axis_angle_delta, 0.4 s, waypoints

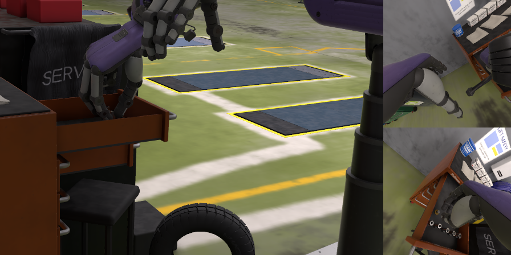R 675 -380 248, -12 -21 -97, 97 -24 -7, 7, tips 27 67 215, 41 101 218, 11 101 217, -17 71 110, -38 69 100. L 651 -123 463, 0 0 -100, -100 0 0, 168, tips 26 18 216, 37 -182 218, 7 -183 219, -22 -184 213, -49 -181 180. Camera 1555 998 693, -62 -74 -28, -78 63 5

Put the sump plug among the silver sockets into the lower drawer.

right position: 0.2 0.5 -1.3; rotation: 0.51 -0.82 0.26 0.4; gripper: 2.2; thumb: -0.1 -0.9 0.3; index: 0.0 0.6 0.1; middle: 0.0 0.6 0.2; ring: 0.0 -0.1 0.6; little: 0.1 -0.1 0.4
left position: 0.0 0.0 0.0
